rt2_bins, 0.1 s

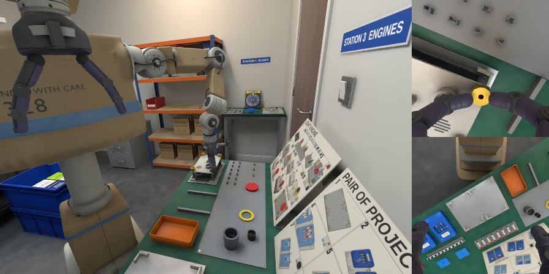R 284 10 1228, 0 0 -100, 0 100 0, 126, tips 0 -74 146, 0 74 147. L 101 471 848, -1 1 -100, 84 -54 -1, 17, tips 0 18 130, 0 -16 131. Base. Camera 674 -28 1287, -72 60 -34, 66 75 -7

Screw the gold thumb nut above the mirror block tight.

0 128 128 128 128 128 128 0 128 128 128 128 128 128 128 128 128 128 128 88 251 128 128 128 128 128 128 128 128 128
